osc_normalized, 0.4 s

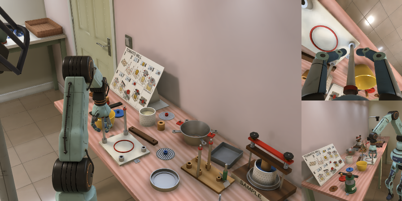R 492 -84 101, 0 -2 -100, 74 67 -1, 29, tips 0 -23 146, 19 11 145, -19 10 146. Base. Camera -914 -175 1043, 87 -9 -49, -11 -99 0

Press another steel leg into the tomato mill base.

[0.003, -0.001, 0.026, 0.000, 0.000, 0.000, 0.57, 0.000, 0.011, 0.006, 0.000, 0.000, 0.000, 0.000, 0.000, 0.000, 0.000, 0.000, 0.000]
